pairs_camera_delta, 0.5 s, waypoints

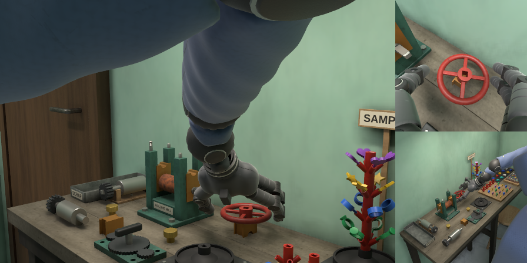R 93 159 891, 28 56 78, 95 -5 -30, 124, tips 0 -74 177, 15 72 178, -15 73 178. Camera 1172, -1 -99 -15

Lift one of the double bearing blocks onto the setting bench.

position x=-1 y=-50 z=-8 grip=-1 thumb thumb_x=+0 thumb_y=+0 thumb_z=+0 index index_x=+0 index_y=+0 index_z=+0 middle middle_x=+0 middle_y=-1 middle_z=+0
